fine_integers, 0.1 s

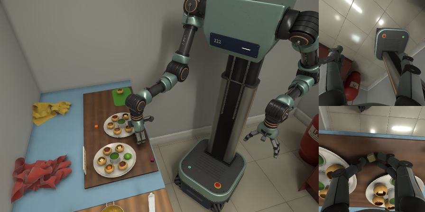R 528 -228 33, 0 0 -100, 47 89 0, 26, tips 0 -22 146, 12 21 147, -12 21 146. L 189 271 43, 0 0 -100, 0 -100 0, 126, tips 0 75 145, 12 -74 147, -12 -74 147. Base. Camera 1034 341 859, -59 -50 -63, -64 77 -1
52771,-22820,3325,7529,30495,-13,2632,0,-2246,14591,1151,2122,14673,-1152,2069,14641,18913,27068,4333,-31408,15,31,12610,0,7514,14544,1152,-7409,14653,-1151,-7409,14653,0,0,0

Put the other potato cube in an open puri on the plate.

52681,-22923,3339,7531,30494,-13,2655,0,-2256,14589,1151,2111,14678,-1151,2079,14635,18905,27047,4339,-31400,14,39,12610,0,7515,14544,1152,-7410,14652,-1151,-7409,14652,13,-5,0
